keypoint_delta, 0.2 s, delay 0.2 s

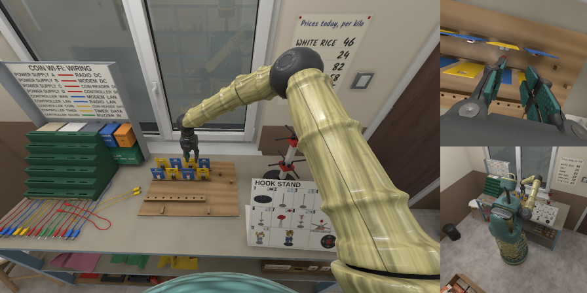R -153 608 651, 0 100 9, 100 0 -9, 36. Base. Camera 772, 0 63 78, 100 0 0

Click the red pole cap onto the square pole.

R470548502495499497496501507 B500500500
